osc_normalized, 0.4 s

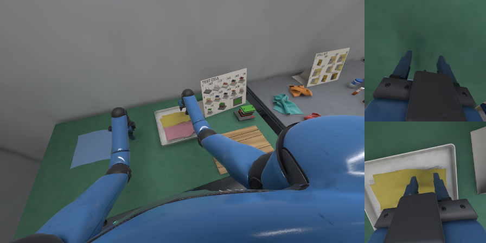R 719 -231 880, 35 0 -94, -1 -100 -1, 39. L 604 181 874, 1 1 -100, -100 1 -1, 61. Base. Head -17 54. Camera 100 -28 1613, 55 -17 -81, -30 -95 0

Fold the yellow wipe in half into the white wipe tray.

[0.000, 0.002, 0.000, 0.000, 0.000, 0.000, 0.18, 0.002, 0.004, 0.000, -0.002, 0.003, 0.000, -0.30, 0.090, 0.642, -0.008, 0.000, 0.000]
